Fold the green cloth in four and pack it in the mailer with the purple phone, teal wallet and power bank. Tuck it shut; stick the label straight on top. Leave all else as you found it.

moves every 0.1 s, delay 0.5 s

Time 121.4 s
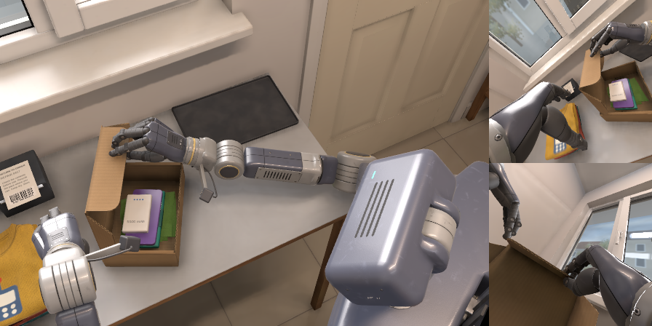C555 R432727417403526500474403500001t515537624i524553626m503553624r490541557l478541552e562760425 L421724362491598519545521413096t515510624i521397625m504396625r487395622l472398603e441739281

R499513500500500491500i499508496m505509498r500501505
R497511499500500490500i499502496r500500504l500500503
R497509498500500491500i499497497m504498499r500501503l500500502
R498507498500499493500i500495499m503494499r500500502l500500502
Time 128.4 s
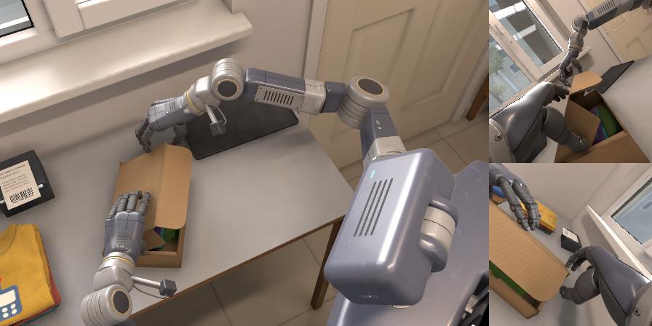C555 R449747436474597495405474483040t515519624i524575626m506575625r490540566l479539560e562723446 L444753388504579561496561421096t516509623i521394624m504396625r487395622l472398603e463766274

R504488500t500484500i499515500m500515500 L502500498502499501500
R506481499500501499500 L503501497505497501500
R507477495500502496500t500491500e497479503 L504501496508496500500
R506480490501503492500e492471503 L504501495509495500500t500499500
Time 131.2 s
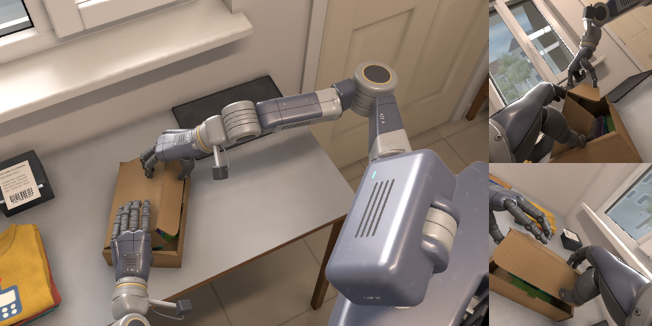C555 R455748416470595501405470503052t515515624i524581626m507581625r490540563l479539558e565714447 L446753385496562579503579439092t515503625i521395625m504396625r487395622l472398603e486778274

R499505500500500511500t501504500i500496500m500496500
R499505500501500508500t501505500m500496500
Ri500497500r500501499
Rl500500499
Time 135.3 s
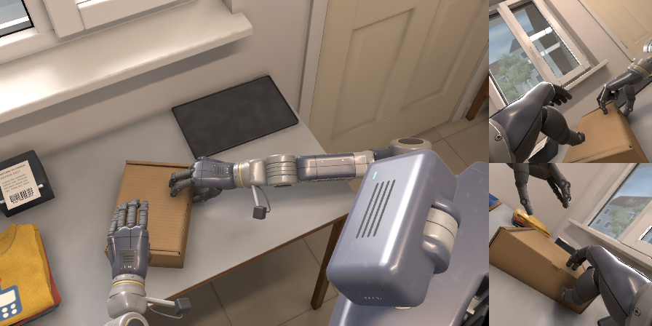C555 R463769416437578503422437503045t514517624i523577625m505577625r490541563l478539557e592752428 L446745383497561579503579439075t515498624i521408626m504408626r487407622l473408608e481776272

R499495500m501497501 L491500500500498500500t500493500i500506500m500507500r500506500l500507501
R499484500 L481501501500496500500t500488500i500511500m500512500r500512500l499512501e488494497
R498470500500500498500m500499501 L472501502499494500500t500488500i500511500m500512500r500512500l499511500e483491497
R499464501500500497500t501504500i500495499m500496500r500500504l501500503 L465501501499492500500t500489500i500511500m500512500r500512500
R496471506499500492500i500494500m500495500 L459501502498491500500t500490500i500512500m500512500r500512500l500508499
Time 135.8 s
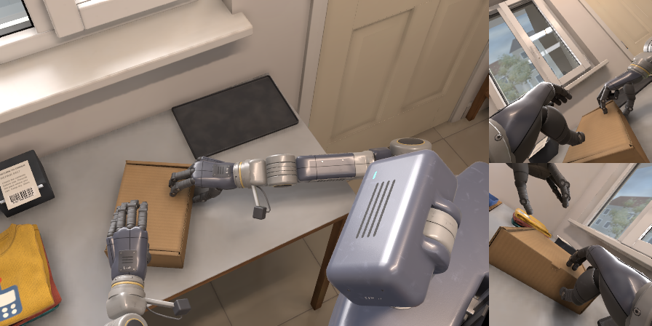C555 R463769416437578503422437503045t514517624i523578626m505577624r490541563l478539557e592752428 L446745383497561579503579439075t515498624i521408626m504408626r487407622l473408608e482776272

R492482510499500486500t500504500i500494499r500500503 L454502503498490499500t500490500i500511500m500506500r500507500l500505500
R489490512499501482500t500504500i500495500l500500501 L450503503498489499500t500496500i500506500m500506500r500505500l500506500
R489495513499501482500 L449503503498489500500t500497500i500503500r500503500
R490497513499501482500i500499500m500498499 L450502503498489500500i500503499m500502499e477485507
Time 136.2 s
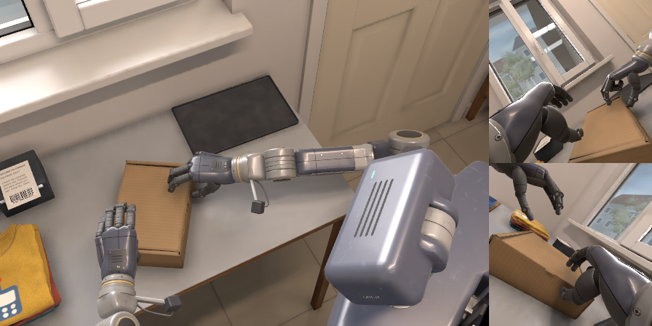C555 R463763417439579502421439503044t514517624i523578626m506574626r490541563l478539557e590748432 L438746383493562578507578438056t515489624i521417626m504418626r487417622l473420610e477774271

R490498513499501482500t501512498i500494499m500494498r500500498l500500498 L451502503499489500500t501488498i500507499m500503499e477484508
R491498512499501483500t500502500i500498500m500499500r500499500l501500500 L451504505498489500500t500497500i500502500m500501500e479483512
R491498511499501485500t501510498i500494499m500496499r500500498l500500498 L452506509498490500500t499500500i500498500m500500501e479483517
R493499509499501487500t499495501i500503501m500504501r500500501l500500501 L459509517499492500500e481484522
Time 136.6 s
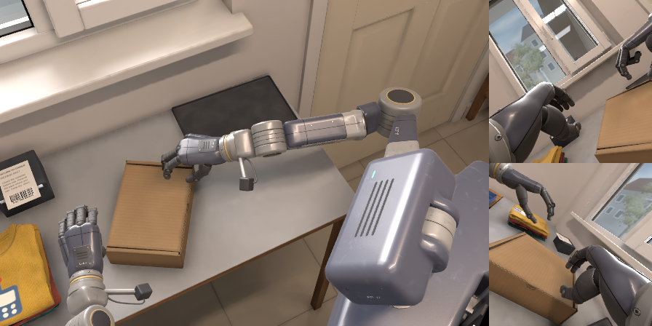C555 R460754421456590501411456505034t515521624i523571625m506569626r490540566l479539560e580726444 L417747385482565574517576437034t515478624i521430626m504428626r487427622l472426609e468769273

R495500507500500490500 L468513524499495500500m500499500
R497499505500500493500 L479513525t500501500
R498499503500500495500 L487511522500499501500
L493508516
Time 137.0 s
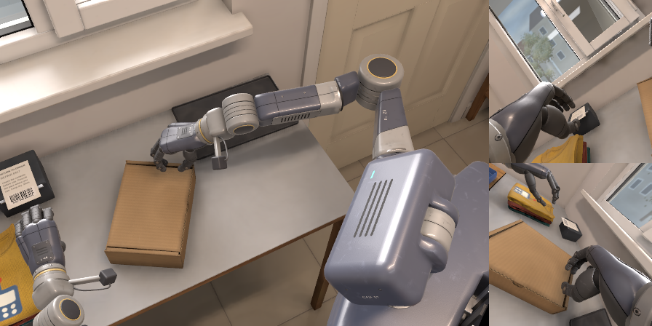C555 R456754427482598501402482506022t516529623i523566625m506565624r490540565l479539559e567707447 L394749386471567568527574439023t516471624i521435625m504432625r487430622l472428609e458762277

L496505511
L499503505
hold
hold
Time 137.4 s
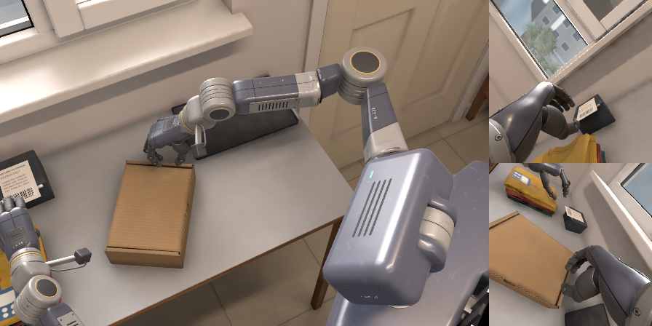C555 R454754430498600500400498507029t515525624i523569626m506569625r490540566l478539559e558703446 L378754396467568565532573440030t515475624i521431625m504431625r487430622l472428609e451755288

hold
hold
hold
L503498500
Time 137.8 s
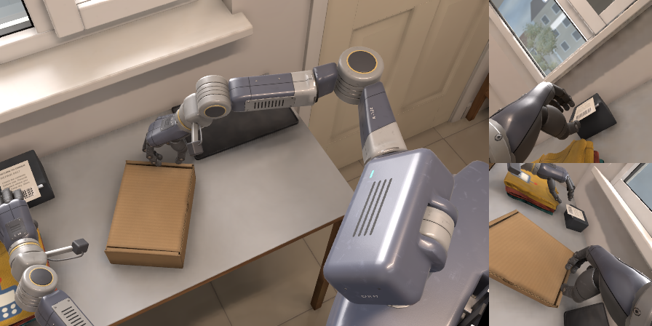C555 R453754431500600500400500507030t515524624i523569626m506569625r490540566l478539560e557702446 L375757401466568565532573440030t515475624i521431625m504431625r487430622l472428609e450754294

hold
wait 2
L499506504
L497512508
L495513511
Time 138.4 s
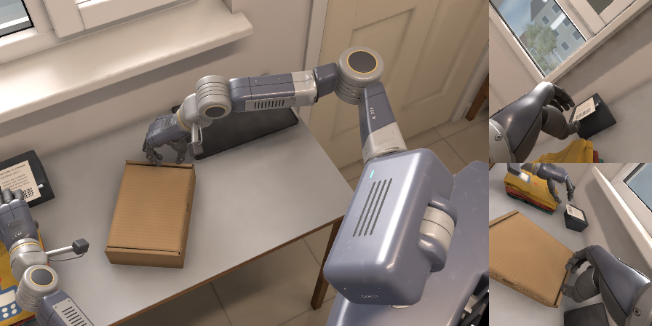C555 R453754431500600500400500507030t515524624i523569626m506569625r490540566l478539560e557702446 L376757401466568565532573440030t515475624i521431625m504431625r487430622l472428609e450754294

L494512512
L495508512
L495504511
L496501509
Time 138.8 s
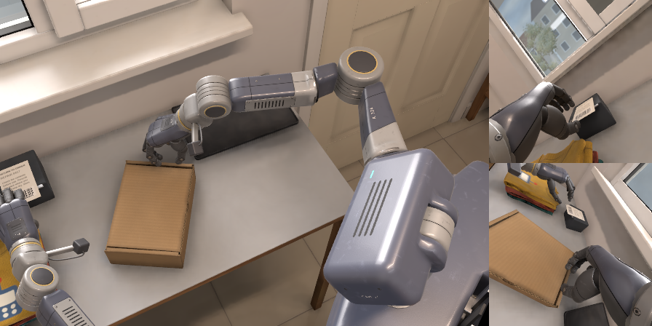C555 R453754430500600500400500507030t515524624i523569626m506569625r490540566l478539560e557702446 L375758402466568565532573440030t515475624i521431625m504431625r487430622l472428609e450754295

L497500508500500500500
hold
hold
L501500498
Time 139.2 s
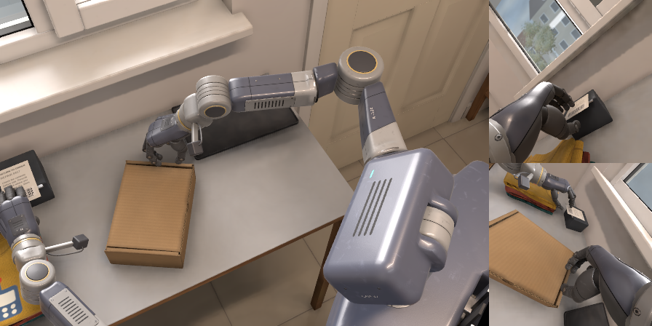C555 R453754431500600500400500507030t515524624i523569626m506569625r490540566l478539560e557702446 L373764407466568565532573440030t515475624i521431625m504431625r487430622l472428609e452754303

Lt500496500i500503500m500504500r500505500l500505500
Li500504500m500505500
Lt500496500m500505500r500506500l500505500
Lt500496500i500504500m500505500r500506500l500505500
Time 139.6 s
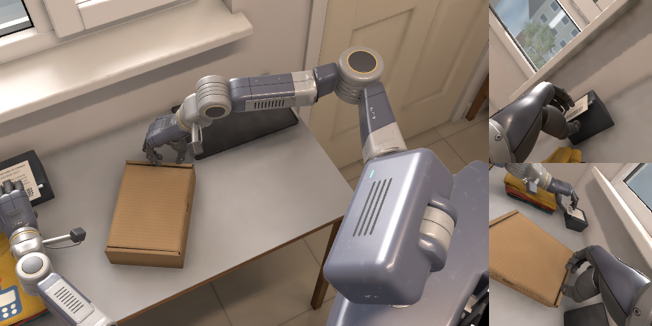C555 R453754431500600500400500507030t515524624i523569626m506569625r490540566l478539560e557702446 L371764411466568565532573440030t515475624i521431625m504431625r487430622l472428609e451751309

Lt500496500i500504500m500505500r500506500l500505500
Lm500505500r500506500l500505500
Lt500496500i500504500m500505500r500506500l501505500
Lt500496500i500504500m500505500r500506500l501505500
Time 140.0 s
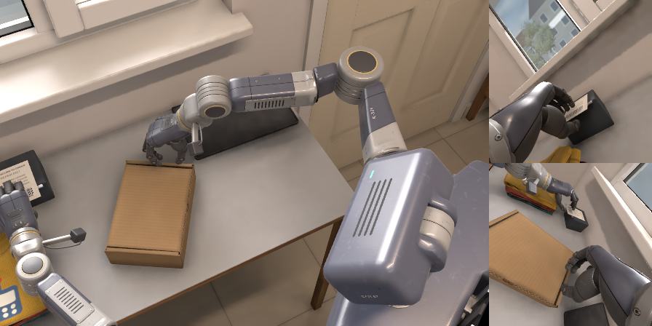C555 R453754431500600500400500507030t515524624i523569626m506569625r490540566l478539560e557702446 L371764411466568565532573440025t515473624i521433625m504434625r487433622l472431609e451751309

Lt500496500i500504500m500506500r500506500l500505500
Lt500496500i500504500m500503500r500505500l500505500
Lt500495500i500504500m500500499l500505500
Lt500499500i500504501
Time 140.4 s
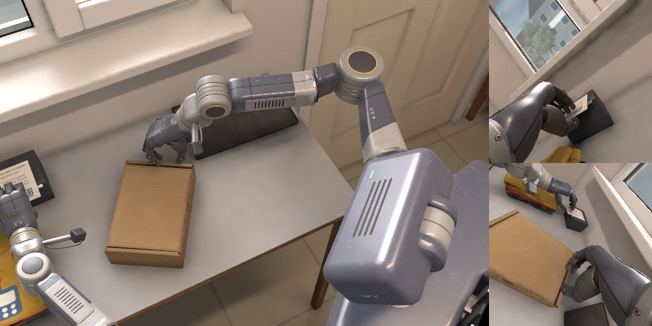C555 R453754431500600500400500507030t515524624i523569626m506569625r490540566l478539560e557702446 L371765411466568565532573440015t515469624i521437625m504440626r487440622l472437609e451751309

Li500504500m500500499
Li500504500
Lt501491498i500502499m500502500r500502499l500501500
Lt501488496i500502498m500502499
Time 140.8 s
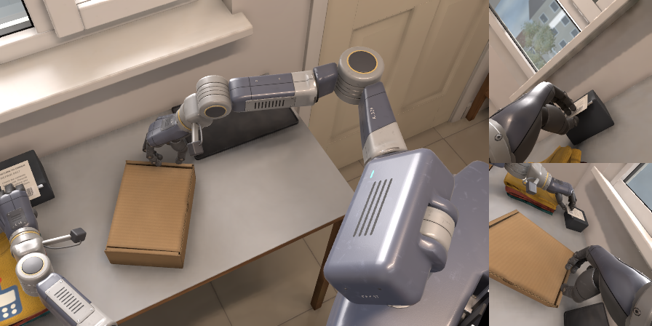C555 R454754430500600500400500507030t515524624i523569626m506569625r490540566l478539560e557702446 L371764411466568565532573440009t515466625i521442625m504443627r487447622l472443609e451751309

Lt501487496i500502498m500502499
L501500500t501490497i500504498m500502499r501503499
Lt501493499i500505499m500503499r501504498
Lt501493499
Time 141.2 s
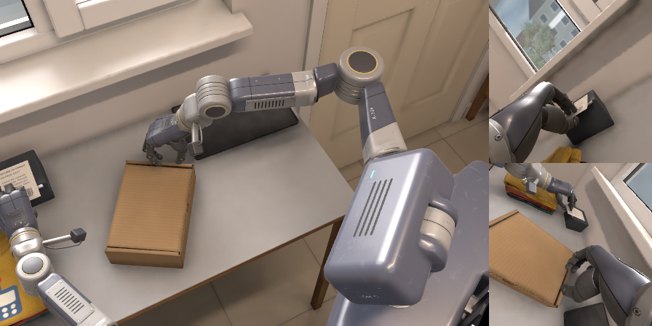C555 R453754431500600500400500507030t515524624i523569626m506569625r490540566l478539560e557702446 L371764411466568565532573440008t515467625i521445626m504443625r487448622l473447609e451751309

Lt501492498i499506498m500504499
L501500500t501490497i499507497
L500493501t501489496i499508497m501505498l500501500
L499486502
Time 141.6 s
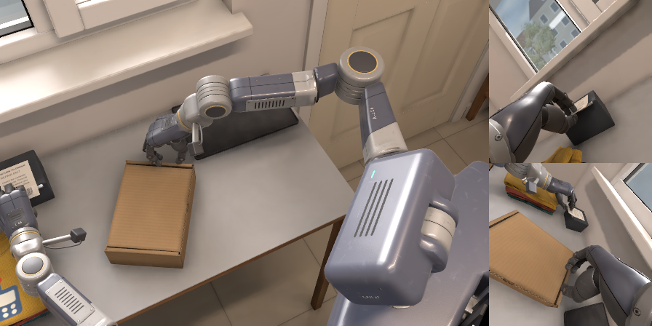C555 R454754430500600500400500507030t515524624i523569626m506569625r490540566l478539560e557702446 L371764411465568565532574440002t515461623i521445625m504444625r487447622l472448609e451751309

L499480503t501490497i500508497r501504498
L500475502e490486498
L500473502r500500501e490485498
L499472502r500499501e490484500
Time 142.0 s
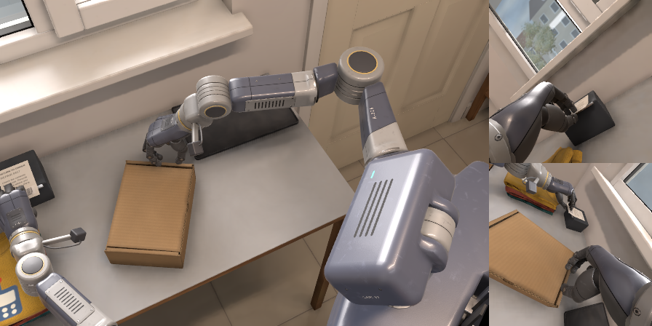C555 R454754430500600500400500507030t515524624i523569626m506569625r490540566l478539560e556702446 L371763411465568565532574440001t515461624i521446625m504445625r487448622l472448609e451751309

L499472503e491484502
L500471504e491483502
L503472503500501500500e492485500
L508475501500502500500e493488497
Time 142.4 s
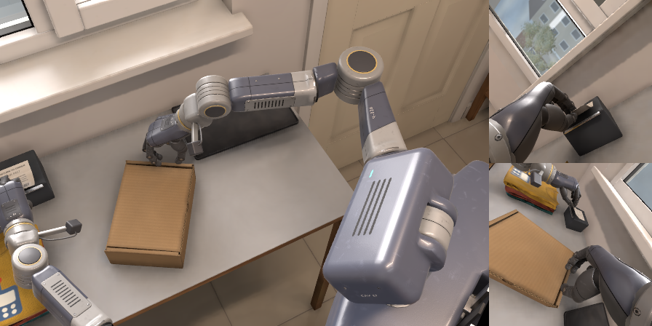C555 R453754431500600500400500507030t515524624i523569626m506569625r490540566l478539560e557702446 L370756413466568565532573440000t515458623i521447625m505447625r488451620l472448609e448747308

L520484497500505501500e496499488
L535493493500508501500e500511479
L545499490500510501500e503517475
L550499489500512501500e505518476
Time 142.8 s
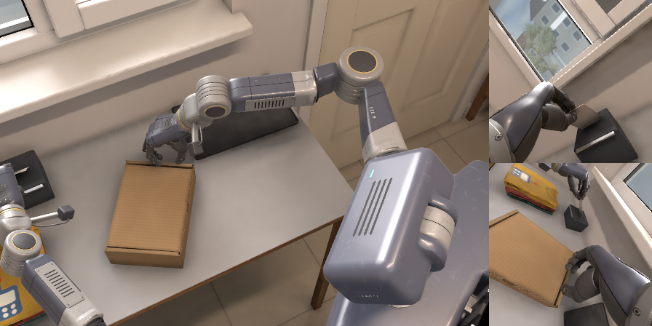C555 R453754431500600500400500507030t515524624i523569626m506569625r490540566l478539560e557702446 L369744414466568565532573440000t515458624i521447625m505446625r488450621l472448609e444740307

L552499489500513501500e507518479
L552500490500513501500e508516481
L552500490500513501500e509515483
L552500489500513501500e509514485
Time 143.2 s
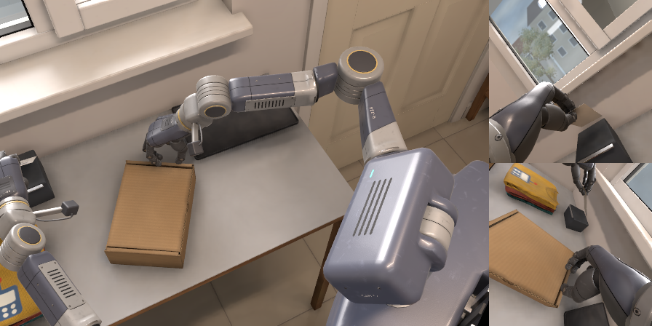C555 R453754431500600500400500507030t515524624i523569626m506569625r490540566l478539560e557702446 L378738414470568567527573437000t515458624i521447625m505446625r488450621l472448609e442740301

L552500489500513501500
L552500490500512500500
L549499491500512500500
L545499491500511501500t501492497m500504498e506507493
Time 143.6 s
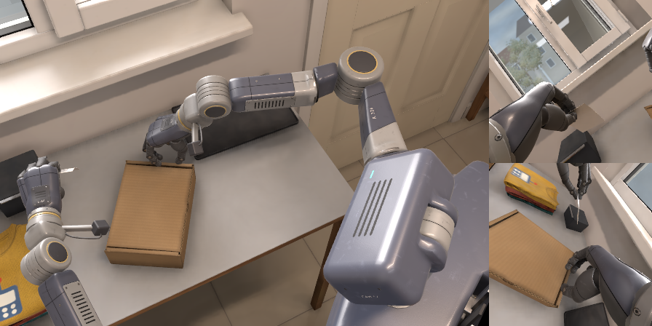C555 R453754431500600500400500507030t515524624i523569626m506569625r490540566l478539560e557702446 L400738410481568571514574434000t515458624i521447625m505446625r488450621l472449609e445747290

L537500492500509501500
L530500494500508500500
L522500496500506500500
L514499497500503500500
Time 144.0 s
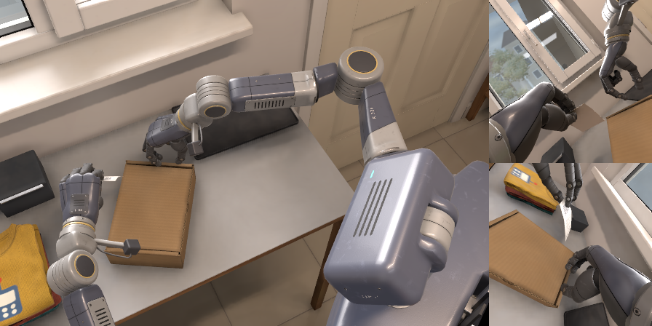C555 R453754431500600500400500507030t515524624i523569626m506569625r490540566l478539560e557702446 L423738405494568573501574432000t515458624i521447625m505446625r488450621l472449609e449754284

L507499498499502500500
hold
L501499499
hold
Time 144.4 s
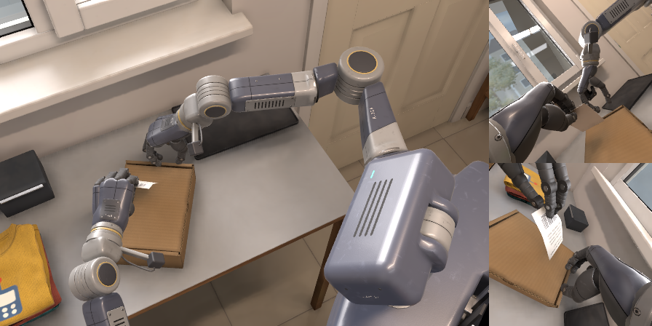C555 R453754430500600500400500507030t515524624i523569626m506569625r490540566l478539560e557702446 L440738402504568574490574433000t515458623i521447625m505446625r488450621l472449609e452757281

L501501500
L502507504500498499500
L503513508500496497500
L502515509500496497500
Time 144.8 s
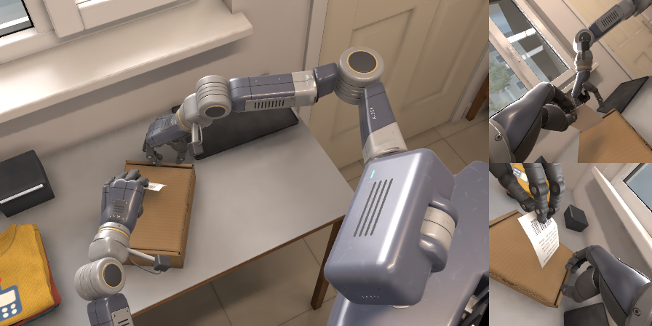C555 R453754431500600500400500507030t515524624i523569626m506569625r490540566l478539560e557702446 L444738402506568573488573433000t515458623i521447625m505446625r488450621l472449609e453757281

L502514506500497498500
L501512500e505505499
R500500498 L501512495e507505495
R495502492 L500513490e510508493
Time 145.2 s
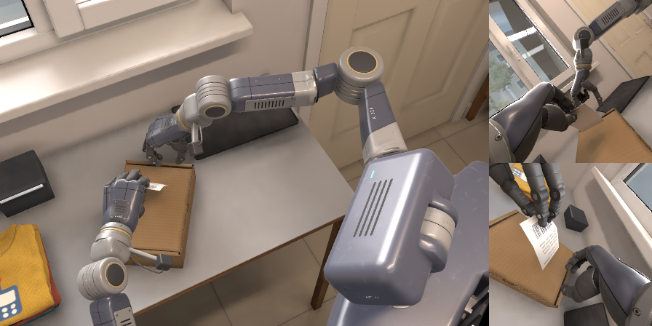C555 R453754430500600500400500507030t515524624i523569626m506569625r490540566l478539560e557702446 L444740403505568573490573432000t515458623i521447625m505446625r488450621l472449609e453758281

R489505485500501500500 L500514487e513510491
R485508481 L499515486e513511492
R485509481 L499516488e514510493
R489509484 L500517490e514509494
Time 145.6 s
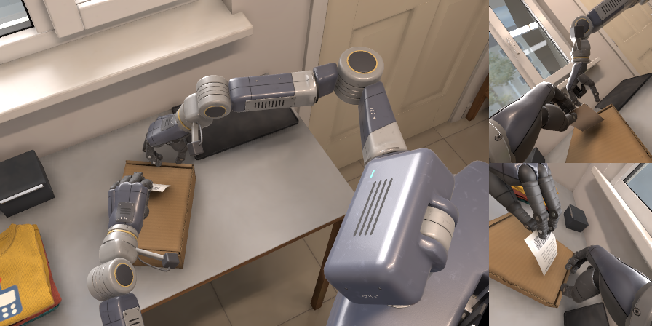C555 R453754431500600500400500507030t515524624i523569626m506569625r490540566l478539560e557702446 L445746405505568573495573432000t515458623i521447625m505446625r488450621l472449609e456761282

R493509488 L501516491t502492497i499509496m500505497e513508496
R497509491 L501513494e510507498
R499509492 L500510496e506505499
R500510493 L500505498
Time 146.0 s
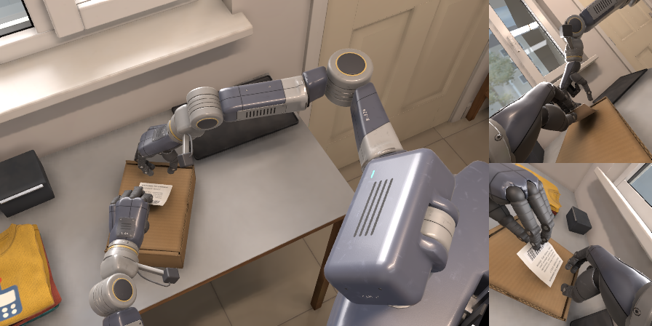C555 R448757424500600500400500508030t515524624i523569626m506569625r490540566l478539560e551703445 L444753400505568573495573432000t515458623i521447625m505446625r488450621l472449609e462765278

R500509494 L500501499
R501505496
R502503497
R502499498i501502500e498495499
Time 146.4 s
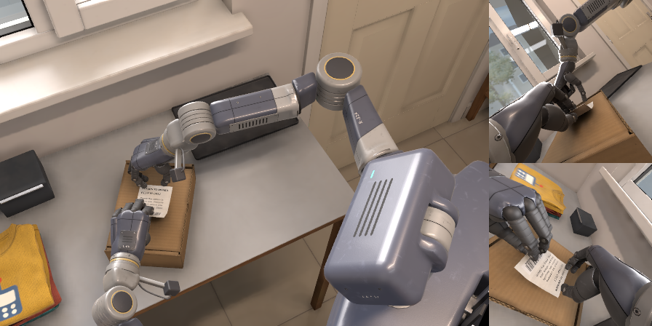C555 R445761419500600500400500508030t515524624i523569626m506569625r490540566l478539560e546704444 L444760397505568573495573432000t516459624i521448625m504447624r488450621l472449609e468769276

R501494497
R500490489i501501500
R500491481
R499497478 L502499499
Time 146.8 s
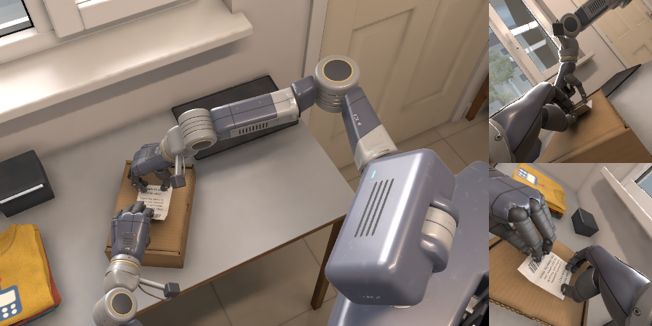C555 R445763418499600500400499508029t515524624i523568625m506569625r490540566l478539560e545705443 L444761396505568573494573432000t516459624i521448624m504447624r488450621l472449609e469770276

R499504479 Lt501491497i499508497m500503499
R499509487
R500510496
R501507500
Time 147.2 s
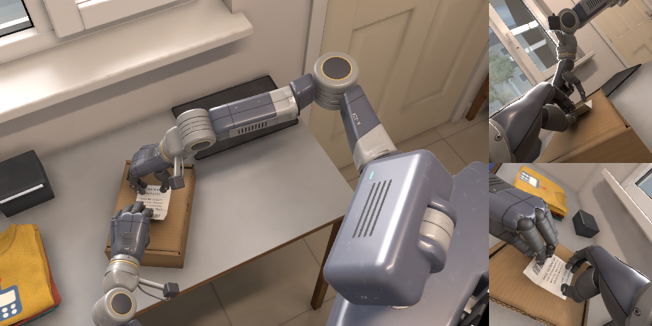C555 R445761415500600500400500508030t515524624i524570625m506569625r490540566l478539560e544703443 L444761396505568573495573432000t516459624i521448624m504447624r488450621l472449609e468770275

Ri500501500
Lr500503498l500501500
hold
Ri499501501 Lt501492497i500505498m500502499r500503499
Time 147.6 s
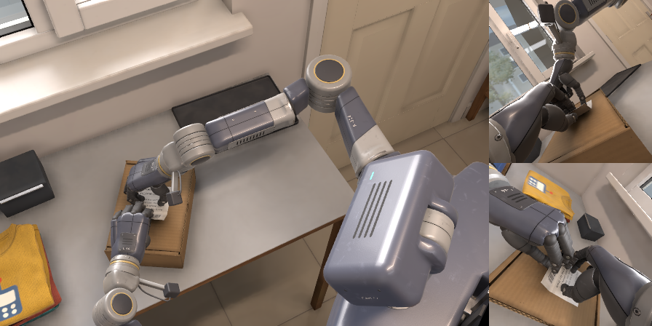C555 R444763408499600500400499508030t515524624i524569625m506569625r490540566l478539560e541703442 L444761396505568573495573432000t515459624i521448625m504447624r488450621l472449609e468770275

Lt500497499i500502499m500501499r500501500l500499500
Lt500501500i500499500m500499500r500499500l500498500
Ri500502501 Lt500502500i500497500m500497500r500497500l500497500
Lt500503499i500496500m500496500r500496500l500496500
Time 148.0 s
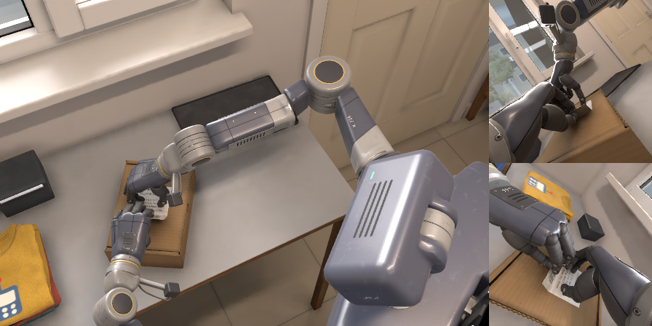C555 R444763407499600500400499508030t515524624i524569625m506569625r490540566l478539560e541704442 L444761397505568573494573432000t515460624i521449624m504448624r487448622l472449609e468770276

Lt500504499i500495500m500495500r501495500l500495500
Lt500505500i500493501m500494501r501492500l500491500
Lt500504500r500493500
L500499498i500496501m500497501l500493500
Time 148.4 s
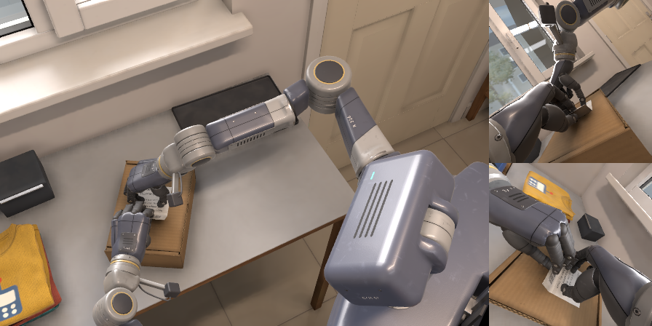C555 R444763407499600499400499508030t515524624i523568625m506569625r490540566l478539560e541704442 L444761396505568573494573432000t515462624i521448624m504448624r487448622l472448609e468770276

R502505501i500503500 L500499495m500498501l500497500
R502506501 L499498491i500499500
L499497487
Ri500503501 L499496486t500503500i500495500m500495500r500496500l500496500
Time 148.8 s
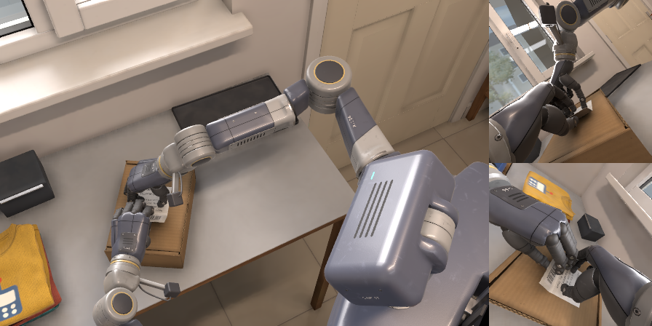C555 R444763407499600499400499508030t515524624i523568626m506569625r490540566l478539560e541704442 L444761396505568573495573432011t515467624i521442625m504441624r488441622l472441609e468770276

L498495486t500513499i500487500m500487500r500490500l500489500
Rm500501501 L496493487499500500500t501515499i500487500r500490500l500488500
L490489488496500500500t501514499r500491500l500491500
Rm500501501 L483484488494500500500t501510499
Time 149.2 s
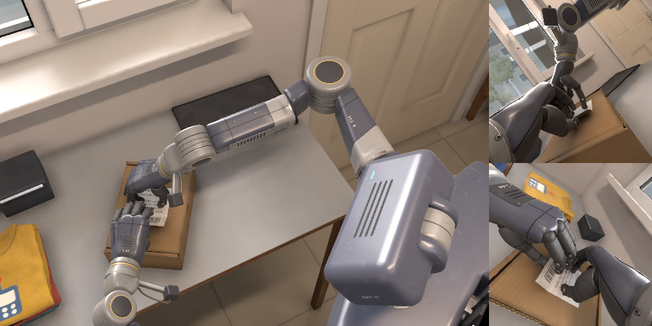C555 R444763407498600499400498507030t515524624i524569625m506569625r490540566l478539560e541704442 L444761395505568573494573432016t515470624i521439625m504439625r487438622l472436609e469771275

L478480488492500500500t500501500e469473493
L474476489490500500500t500496501e464466494
L471473489489500501500t499494501e463463497
Rm500502501 L472473489489501501500e466463499
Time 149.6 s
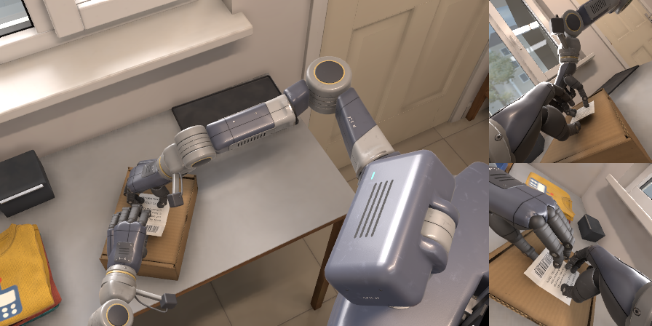C555 R444763407498600499400498507030t515524624i524570625m506569625r490540566l478539560e541704442 L443759390505569572494573432038t515481624i521427625m504427625r487429622l472426609e471771272

L475477490491500501500e474467500
L480481492493500500500t500499500
Rm500503501 L486486494495500500500
L491491497496500501500
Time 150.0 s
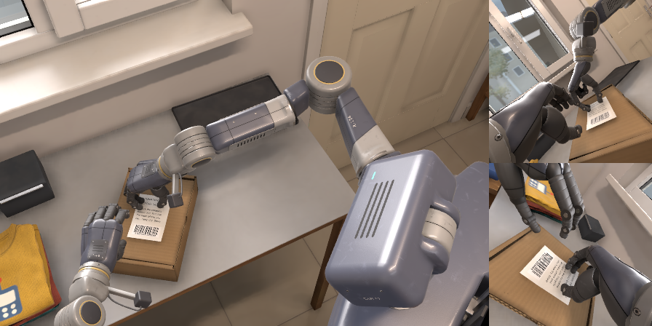C555 R444763407498600500400498507030t515524624i524569625m506568625r490540566l478539560e541704442 L432750384505578563494563423043t515484624i521426625m504426625r487425622l472424609e459761269

L496495499
hold
hold
Rm500503501
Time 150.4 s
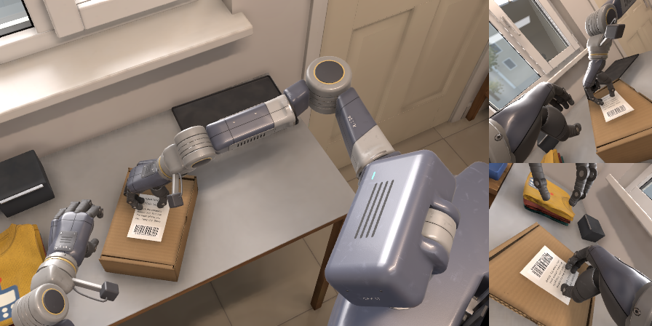C555 R444763407498600500400498507030t515524624i524569625m506568625r490540566l478539560e541704442 L422740379505585552494552415040t515481624i521426625m504426625r487425622l472424609e447746269

hold
L500501501
Rm500504501
L500500501
hold
Rm501503501
hold
